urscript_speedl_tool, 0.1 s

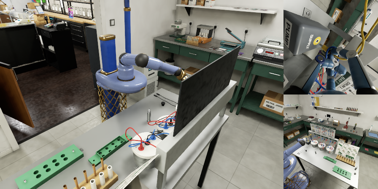R 447 665 1108, 65 48 -59, 35 -88 -33, 15, tips 0 27 100, 8 4 143, -9 5 143. Base. Camera 794, 1 51 86, 100 -2 0

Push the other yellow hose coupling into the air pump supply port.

speedl(in_tool([-0.005, -0.022, 0.014, -0.03, 0.01, 0.02]), a=5)
rq_move(235)
set_thumb([0.000, 0.000, 0.000])
set_index([0.000, 0.000, 0.000])
set_middle([0.000, 0.000, 0.000])
set_base([0.000, 0.000, 0.00])
